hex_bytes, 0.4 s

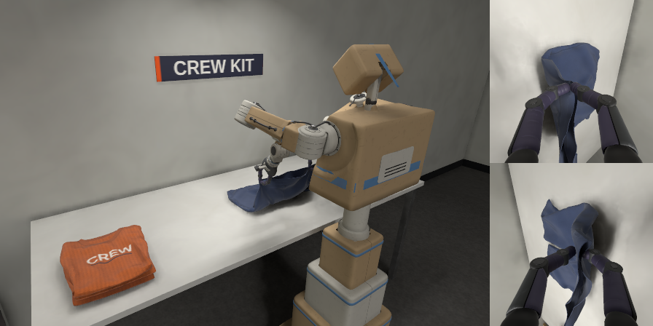R 360 639 1540, -31 83 47, 46 56 -69, 0, tips 0 0 144, 0 16 145. L 83 640 1361, -31 83 47, -45 -56 69, 0, tips 0 6 146, 0 -10 145. Base. Camera 1633, 0 37 93, 100 -1 0

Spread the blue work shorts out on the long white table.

7FEB5889A6737FD802FFF8008008008008008007FC4AC89498E8007FEFFF800800800800800800800800800
